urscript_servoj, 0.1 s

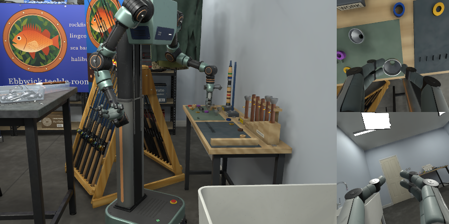R joints -41 7 69 67 103 81, 79 -488 226, 29 -84 45, -86 -44 -27, 31, tips 0 -25 145, 12 23 147, -12 23 147. L joints -28 40 107 37 -76 118, 278 403 104, -1 -1 -100, 30 -95 1, 33, tips 0 25 145, 12 -24 147, -12 -26 146. Torso joints 905. Base. Camera 831 -1516 496, -40 89 -22, 91 41 1
servoj([-0.7096, 0.1170, 1.2115, 1.1767, 1.7953, 1.4120]) # right
rq_move(193) # right
set_thumb([0.000, -0.025, 0.145]) # right
set_index([0.012, 0.023, 0.147]) # right
set_middle([-0.012, 0.023, 0.147]) # right
servoj([-0.4830, 0.7040, 1.8617, 0.6483, -1.3234, 2.0653]) # left
rq_move(189) # left
set_thumb([0.000, 0.025, 0.145]) # left
set_index([0.012, -0.024, 0.147]) # left
set_middle([-0.012, -0.026, 0.146]) # left
set_torso([0.905])
set_base([0.000, 0.000, 0.0000])

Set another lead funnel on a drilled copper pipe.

rq_move(192) # right
set_index([0.012, 0.024, 0.147]) # right
servoj([-0.3184, 0.5874, 1.8449, 0.5875, -1.4891, 1.9197]) # left
rq_move(219) # left
set_thumb([0.000, 0.014, 0.142]) # left
set_index([0.012, -0.016, 0.145]) # left
set_middle([-0.012, -0.017, 0.144]) # left
set_base([0.000, 0.000, -0.0002])
